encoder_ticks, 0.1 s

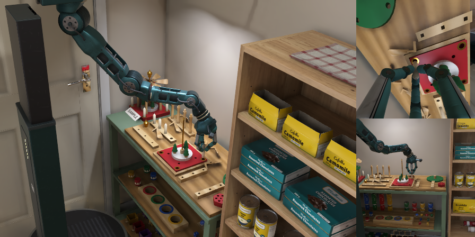R joints 35 35 51 -11 -46 -163, 525 -328 100, 0 0 -100, -68 73 0, 8, tips 0 -12 152, 11 6 152, -12 7 152. Torso joints 792. Base. Camera -426 -1694 1193, 44 75 -50, 87 -49 4
2445,2446,2623,1927,1519,190,8,0,-12,152,11,6,152,-12,7,152,792,0,0,2048

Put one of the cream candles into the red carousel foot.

2445,2455,2601,1929,1526,191,0,0,0,146,-5,-3,142,4,-2,142,792,0,0,2048
